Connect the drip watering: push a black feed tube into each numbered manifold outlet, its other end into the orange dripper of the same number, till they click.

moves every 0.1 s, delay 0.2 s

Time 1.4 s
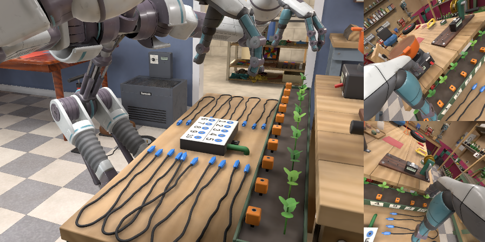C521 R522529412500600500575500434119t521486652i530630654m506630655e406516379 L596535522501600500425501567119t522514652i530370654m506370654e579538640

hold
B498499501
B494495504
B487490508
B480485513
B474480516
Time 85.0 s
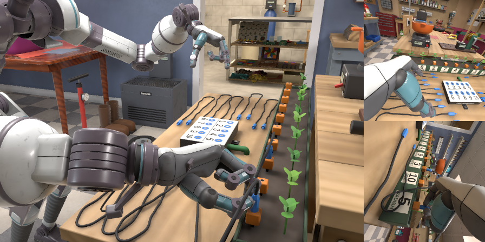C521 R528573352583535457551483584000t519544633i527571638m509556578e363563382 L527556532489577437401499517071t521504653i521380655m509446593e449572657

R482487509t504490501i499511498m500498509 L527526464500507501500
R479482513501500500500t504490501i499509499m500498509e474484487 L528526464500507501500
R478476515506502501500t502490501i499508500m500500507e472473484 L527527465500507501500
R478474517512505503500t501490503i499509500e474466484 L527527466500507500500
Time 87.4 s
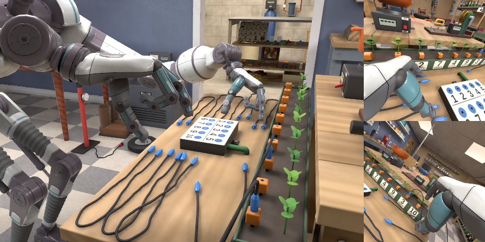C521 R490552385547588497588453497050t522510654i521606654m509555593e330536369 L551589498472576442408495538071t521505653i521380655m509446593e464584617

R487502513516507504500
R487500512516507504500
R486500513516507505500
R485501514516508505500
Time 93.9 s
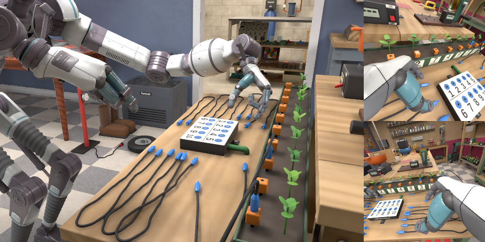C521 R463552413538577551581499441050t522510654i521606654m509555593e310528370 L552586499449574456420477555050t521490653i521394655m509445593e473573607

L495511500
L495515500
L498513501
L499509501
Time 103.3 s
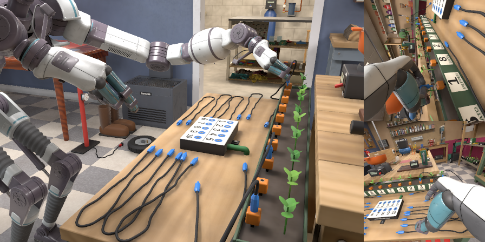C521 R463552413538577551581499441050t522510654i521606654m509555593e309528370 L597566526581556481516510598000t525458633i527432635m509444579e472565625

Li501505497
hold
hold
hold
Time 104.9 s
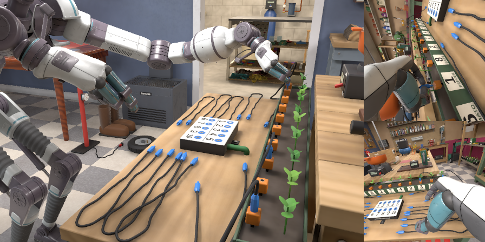C521 R463552413538577551581499441050t522510654i521606654m509555593e309528370 L597568525578559481520504598000t526458633i527432636m509444579e474563623

L500504500
L500503500
L500503500
hold
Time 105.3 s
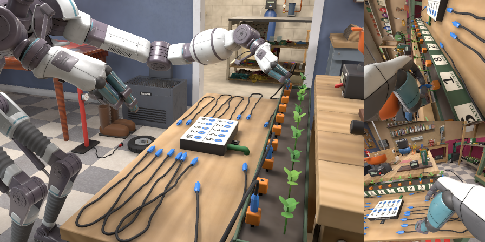C521 R463552413538577551581499441050t522510654i521606654m509555593e309528370 L597570526579559481520505598000t526458633i527432636m509444579e473564623

Lt501492497i502507496
Lt501491496i502509495
Lt501487494i502512493
Lt502481490i503517489
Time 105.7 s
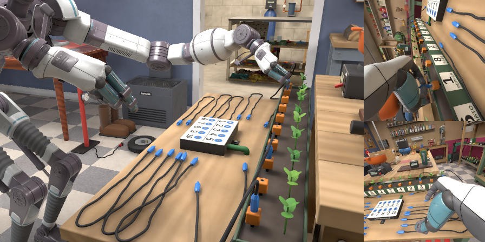C521 R462552413538577551581499441050t522510654i521606654m509555593e309528370 L597570526579559481520505598000t525458633i528432636m509444579e473564623

Lt503480489i504519488
L501503500t503479489i504520488
L501504500499500501500
L501505501497500501500
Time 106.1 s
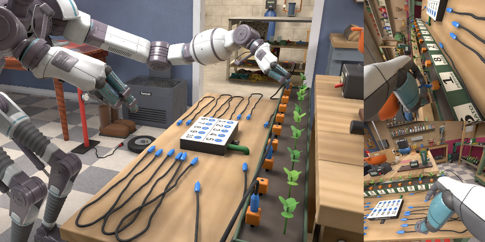C521 R462552413538577551581499441050t522510654i521606654m509555593e309528370 L597570526579559481520505598000t525458633i528432636m509444579e473564623

L501507501496500501500
hold
L501505500499500501500
hold
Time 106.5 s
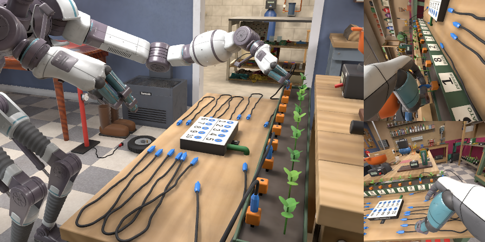C521 R462552413538577551581499441050t522510654i521606654m509555593e309528370 L597571526578559479520509598000t525457633i528432636m509444579e472565623

hold
hold
L501506500498500501500t505473484i506526481
L501508500496500501500t505472483i506527480
L500510500496500502500i506527479
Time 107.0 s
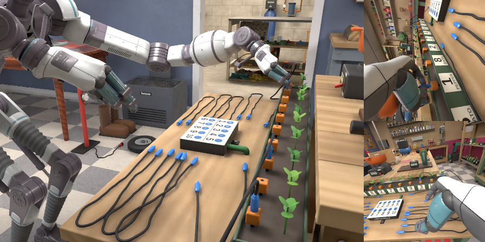C521 R462552413538577551581499441050t522510654i521606654m509555593e309528370 L597571526578559478520510598000t525457633i528432636m509444579e472565623

L501512500496500502500
L501514500495500502500
R502501500 L501515500495500503500
L501515499495501503500
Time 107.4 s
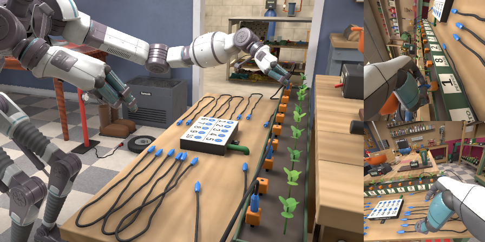C521 R462552413539577551581499441050t522510654i521606654m509555593e310528370 L597571526577559475519516597000t524457633i527431636m509444579e471567623

L501515499496501502500e497507500
hold
L501514499499500501500
hold
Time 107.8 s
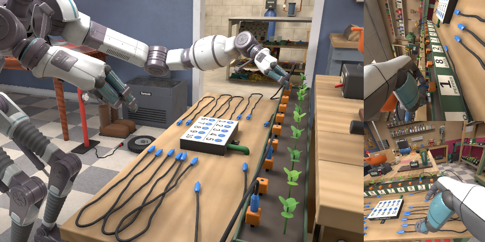C521 R462552413539577551581499441050t522510654i521606654m509555593e310528370 L597573526575559470520523595000t522456632i527431637m509444579e470570623

hold
L501507499t503485493i503516491
L500501500t501500500i500501500
L500500500t500501500i500499500
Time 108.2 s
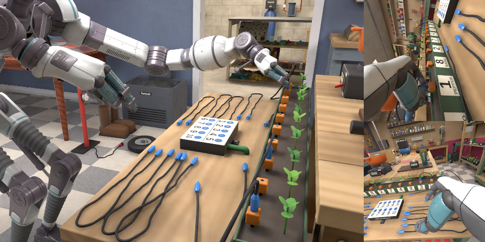C521 R462552413539577551581499441050t522510654i521606654m509555593e310528370 L597573526575559470519524595000t521456632i527431637m509444579e470570623

L500499501
L499497502t500501500i500499500
L497495502t500502500
L493493503t500505500i499495499m500500501
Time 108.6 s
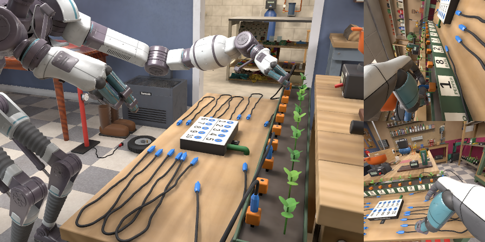C521 R463552413538577551581499441050t522510654i521606654m509555593e310528370 L596573526574560470519524595000t521457632i527429637m509444579e470569624

L489490504t501508500i498489498m500501506
L483483505t502510501i498488498m500502509
L478478506499499501500t502511501i499490499m500501509
L475480503497496506500t502511501i499491500m500500507
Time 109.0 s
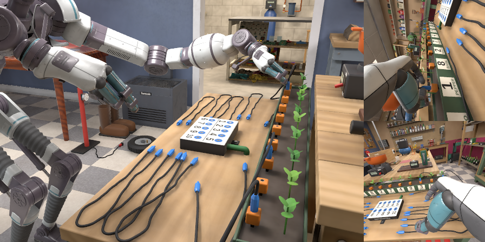C521 R463552413538577551581499441050t522510654i521606654m509555593e310528370 L594570528574560470519524595007t522462632i526423636m509445581e469569627

L476486499494492510500t500511506i499491501m500499505
L480494496493490513500t497510511i498490506
L483498495492489513500t497510515i497490512
L485499495492489513500t499508513i497490516
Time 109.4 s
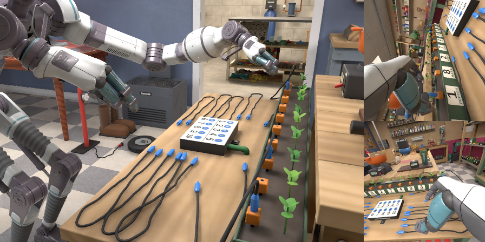C521 R463552413538577551581499441050t522510654i521606654m509555593e310528370 L584562529572564472511530595028t524476635i525410636m509446591e466567635

L486500495492489513500t502510508i499495511
L487500495492489514500t501506504i500495506
L487501495492488514500t501502501
L487501495492488513500t499499500
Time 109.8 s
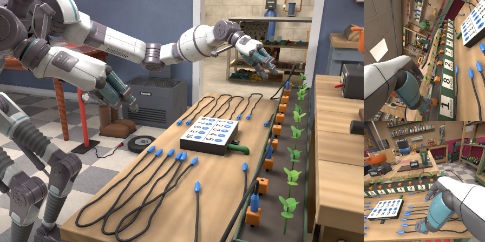C521 R463552413538577551581499441050t522510654i521606654m509555593e310528370 L577562527562574475488540591048t522489652i521396653m509445592e464568638

L488500495492489513500t500499500
L489500496492489513500t499500500
L489501496493488513500
L488501496493488513500
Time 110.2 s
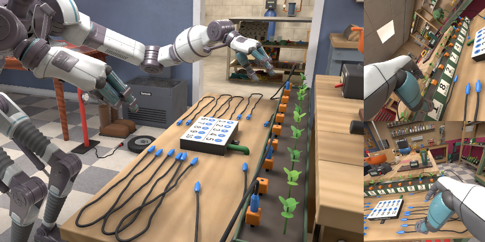C521 R463552413538577551581499441050t522510654i521606654m509555593e310528370 L571562525551583475465546581051t522490653i521393655m509445592e463571637

L488500496492489513500
L489501496492489513500
L489501496492489513500
L489502496493488513500
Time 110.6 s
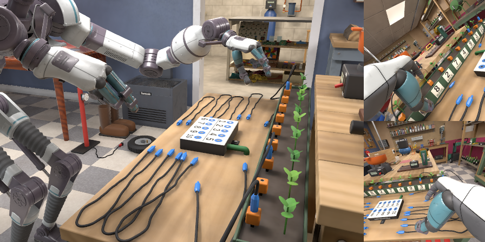C521 R463552413538577551581499441050t522510654i521606654m509555593e310528370 L565563524538588473443545568051t522491653i521393655m509445592e462575635

L489503496493488513500e499506494
L489504496493489513500
L489505496492489513500
L490506496492489513500
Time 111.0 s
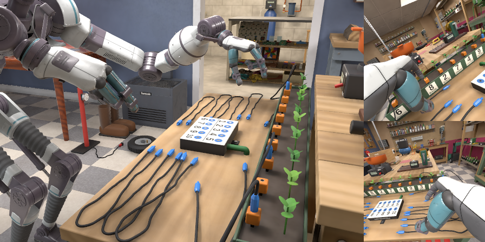C521 R463552413538577551581499441050t522510654i521606654m509555593e310528370 L560564522525591468424539551051t522491653i521393655m509445592e462578632

L490507496493489513500
L490507497493488513500
L490509496493488513500
L491509497493489513500
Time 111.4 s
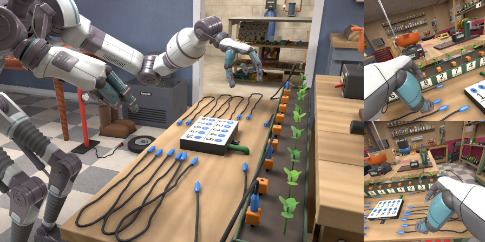C521 R463552413538577551581499441050t522510654i521606654m509555593e310528370 L555566520513591460410528534051t522491653i521393655m509445592e460582628

L491510497493489513500
L491512497492489513500
L492513497492489513500
L492514497493489514500
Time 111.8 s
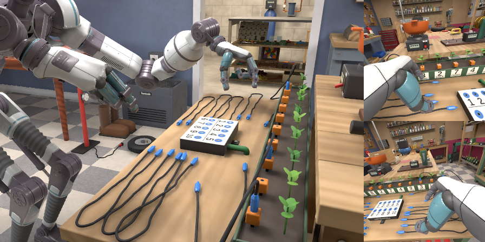C521 R463552413538577551581499441050t522510654i521606654m509555593e310528370 L550570518503587451402512515051t522490653i521393655m509445592e459587624

L492515497493488513500
L493517497493488513500
L493519497493490512500
L495522498495493509500
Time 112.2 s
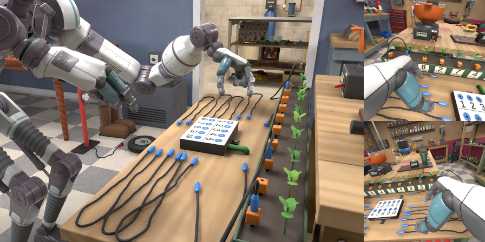C521 R463552413538577551581499441050t522510654i521606654m509555593e310528370 L546576517495581441400493497051t522490653i521393655m509445592e455593620

L496523499497495506500
L498515500
hold
hold
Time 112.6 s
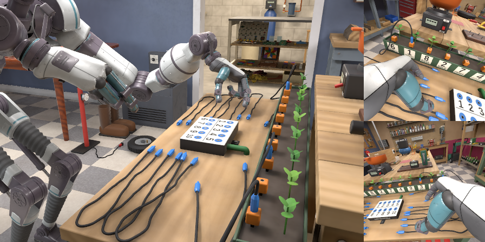C521 R463552413538577551581499441050t522510654i521606654m509555593e310528370 L544584516492575434403478487051t522490653i521393655m509445592e451599617

L499505492
L499510485
L499512487501501500500
L499511495
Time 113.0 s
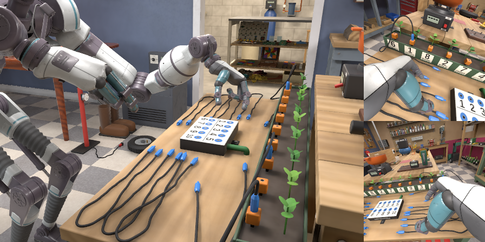C521 R463552413538577551581499441050t522510654i521606654m509555593e310528370 L543586514492574434404477486051t522490653i521393655m509445592e450600617

L500510500
L501509500500499500500
L504505497500496500500
L508503493500493500500
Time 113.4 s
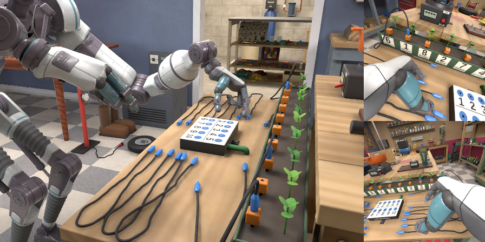C521 R463552413538577551581499441050t522510654i521606654m509555593e310528370 L543591511491575435403477487051t522490653i521393655m509445592e449602615

L512502490500489500500
L514502488500485500500
L514503489500485500500i499497499e504501480
L512502490500489500500
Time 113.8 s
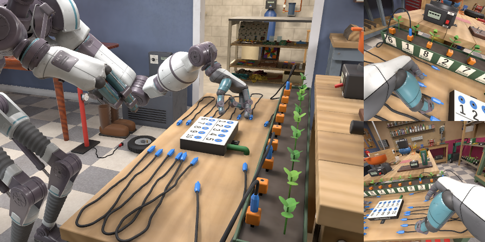C521 R463552413538577551581499441050t522510654i521606654m509555593e310528370 L546592509498575434405478478050t522490653i522396655m509445592e449603611

L508502494500494500500i499496499
Li499496500
hold
Li499496500
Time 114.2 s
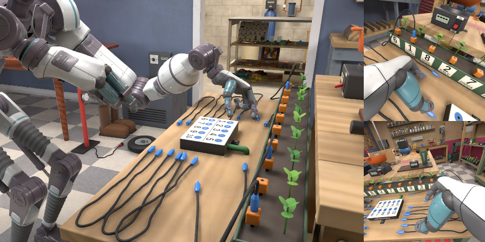C521 R463552413538577551581499441050t522510654i521606654m509555593e310528370 L552592505509575434410478463050t521491653i521395654m509445592e451603604

hold
L502499501t500498500i500503496
L507490505t500496497i501507490
L512482509501499499500t501492491i502510486
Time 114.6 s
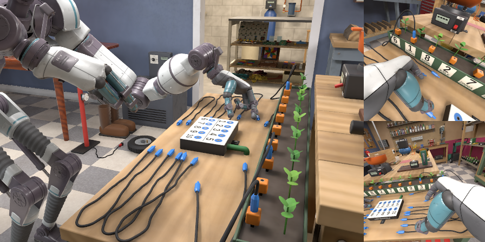C521 R463552413538577551581499441050t522510654i521606654m509555593e310528370 L552592505510575434410479463050t521491653i521395654m509445592e451603604

L517487513503499495500t502490483i503509485
L520498515505498491500t502491483i502509491
L519505514505498487500t501492489i502509496
L514508511505498487500t500492496i500503500
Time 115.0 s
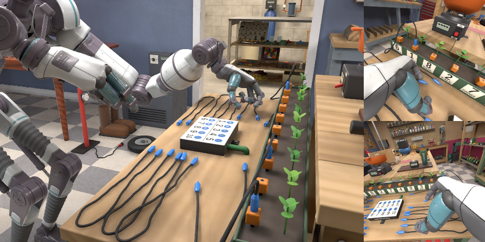C521 R463552413538577551581499441050t522510654i521606654m509555593e310528370 L558587510514576437409484461032t524479640i524408637m509445592e454600604

L510514509504498491500t500492499i500504500
L508515506502499495500t500502502e494504508
L504511503t500503500i500501500
Lt500499499i500501500
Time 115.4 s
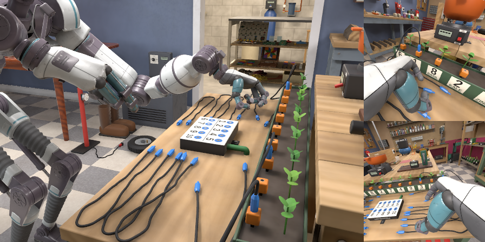C521 R463552413538577551581499441050t522510654i521606654m509555593e310528370 L564592514527577442409500458020t524470633i525414635m509445592e452601609

Lt500495499
Lt500495500
L501501498t501496499i501506498m500500499
L505505491499499500500t500499500i500501500m500500501
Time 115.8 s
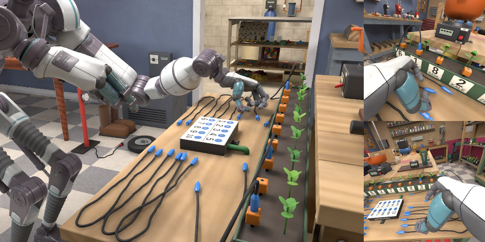C521 R463552413538577551581499441050t522510654i521606654m509555593e310528370 L565593515528577442409501458018t524469633i525416635m509445592e451602610

L507509486i500498500
L504511489500499500500i500497501
L502511496
L500510499
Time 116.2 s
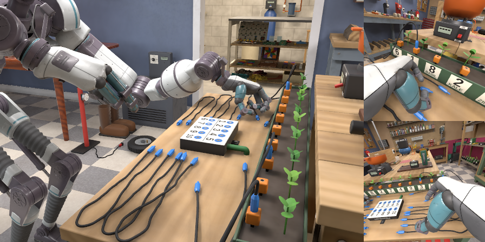C521 R463552413538577551581499441050t522510654i521606654m509555593e310528370 L567596511528577442410501457016t524467633i526417635m509445593e451602606

L500508500
L500505500
hold
Lm499500500
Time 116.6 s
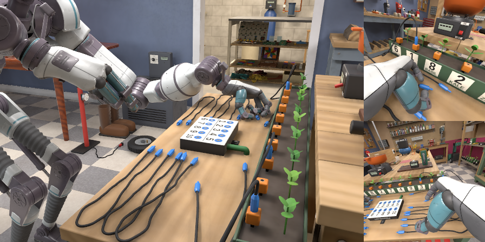C521 R463552413538577551581499441050t522510654i521606654m509555593e310528370 L567599510529576442410501457016t525468633i526416635m509445593e450604605

Lt499500500
hold
Lm500500499
Lt499497500i500503500
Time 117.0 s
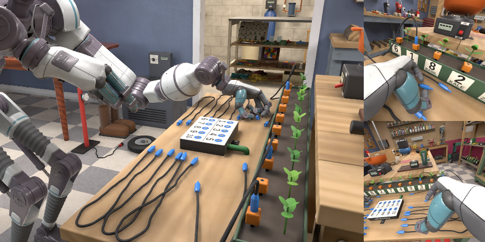C521 R463552413538577551581499441050t522510654i521606654m509555593e310528370 L567599510528577442410501457016t525467633i526416635m508445593e450604605

Lt499495500i500505500
Li500505500
Li500505500m500500501
Li501505500
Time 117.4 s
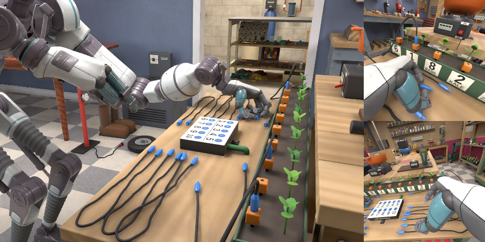C521 R463552413538577551581499441050t522510654i521606654m509555593e310528370 L567599510528577442410501457012t525465633i526420635m508445592e450604605

Li501505500
Lt499498500i501505500
Lt499497500i500505500
Lt499496501i500502500
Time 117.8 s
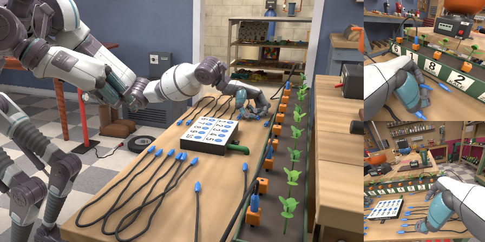C521 R463552413538577551581499441050t522510654i521606654m509555593e310528370 L567599510528577442410501457007t525463633i527426635m508446593e450604605

Lt499497499i500503498m500500499
Lt500493497i502508496m500500496
Lt500489495i502512494
L500501500m501500496
